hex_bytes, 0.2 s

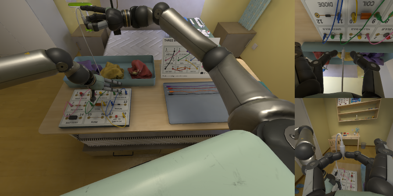R -243 190 498, -97 -1 -25, -25 0 97, 5, tips 0 -13 129, 23 82 143, 0 9 130, -23 92 138. L -254 502 439, 3 87 48, -100 0 6, 32, tips 0 25 145, 23 -102 129, 0 -24 147, -23 -100 132. Base. Head -19 54. Camera 685, 0 81 58, 100 0 0

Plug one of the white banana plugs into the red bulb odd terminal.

8008017FA800800800FFF8008008008008008008008008008008008007BF7D182C7717D970BBFA800800800800800800800800800800800800800800800800800
